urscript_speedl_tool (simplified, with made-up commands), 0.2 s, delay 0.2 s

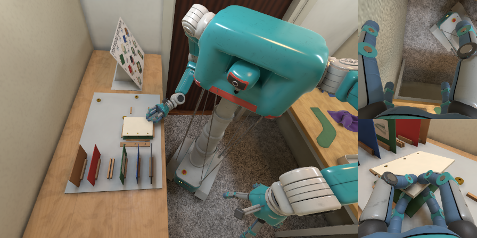R -65 734 532, -72 12 -68, -50 59 63, 5, tips 0 -9 120, 10 0 120, 0 9 120, -9 0 120. L 268 495 75, 0 100 0, -87 0 49, 126, tips 0 73 123, 73 0 123, 0 -73 123, -73 0 123. Base. Camera 793, 11 79 60, 99 -13 0

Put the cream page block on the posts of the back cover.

right: speedl(in_tool([-0.023, 0.010, 0.007, -0.09, -0.08, -0.18]), a=5)
right: rq_move(255)
right: set_thumb([0.000, 0.000, 0.000])
right: set_index([0.000, 0.000, 0.000])
right: set_middle([0.000, 0.000, 0.000])
right: set_ring([0.000, 0.000, 0.000])
left: speedl(in_tool([0.000, 0.000, 0.000, 0.00, 0.00, 0.00]), a=5)
left: rq_move(0)
left: set_thumb([0.000, 0.000, 0.000])
left: set_index([0.000, 0.000, 0.000])
left: set_middle([0.000, 0.000, 0.000])
left: set_ring([0.000, 0.000, 0.000])
set_base([0.000, 0.000, 0.00])
